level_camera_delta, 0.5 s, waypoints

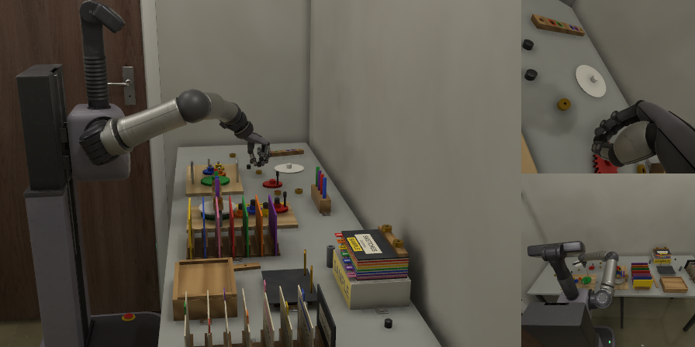R -13 591 1986, 1 100 0, 93 -1 37, 7, tips 12 29 104, 21 46 105, 5 50 105, -8 34 49. Base. Camera 655, 0 30 95, 100 1 0

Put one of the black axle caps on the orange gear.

R376485508500471501493t501509497i498495498m500496498r500501499 B500500500
